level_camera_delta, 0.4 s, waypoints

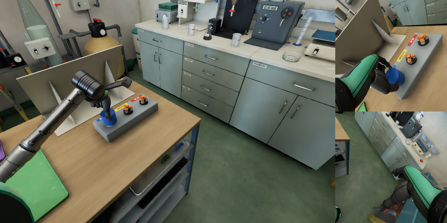R 413 275 164, 0 100 -1, 29 1 96, 96, tips 15 -12 123, 21 106 124, 4 106 125, -13 107 122, -28 104 102. L -240 423 475, -2 100 1, 35 2 -93, 33, tips 15 -13 125, 14 -77 125, 6 -45 63, -10 -43 56, -22 -42 51. Base. Head 17 39. Camera 532, -1 66 75, 100 1 0

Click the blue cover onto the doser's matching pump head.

R500500500t500500500 L500514500500500500485t501483498i502516497m500500501r500500500l500500500 B500500500
